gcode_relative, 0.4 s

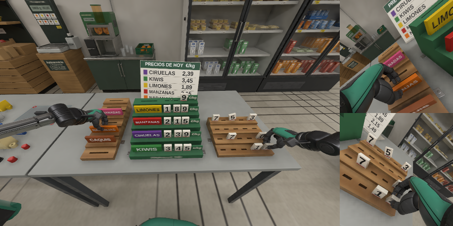R 475 -420 63, 7 2 -100, 99 10 7, 8, tips 15 35 125, 24 58 125, 6 58 125, -10 41 65, -22 39 59. L 483 401 94, 8 0 -100, -99 -13 -8, 21, tips 14 -29 124, 24 -65 125, 7 -65 125, -10 -40 66, -21 -39 60. Base. Head 6 38. Camera 116 9 545, 74 8 -67, 11 -99 -1

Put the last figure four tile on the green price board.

T1 G91 G1 X0.5 Y-0.1 Z3.4 A0.0 B0.0 C0.0 S0.0
T1 M100 (thumb) 1.0 6.7 -3.3
T1 M100 (index) -0.1 -3.2 -1.4
T1 M100 (middle) 0.0 -3.4 -1.9
T1 M100 (ring) 0.0 0.0 -2.9
T1 M100 (little) 1.2 1.0 -2.7
T2 G91 G1 X0.0 Y0.0 Z0.0 A0.0 B0.0 C0.0 S21.7
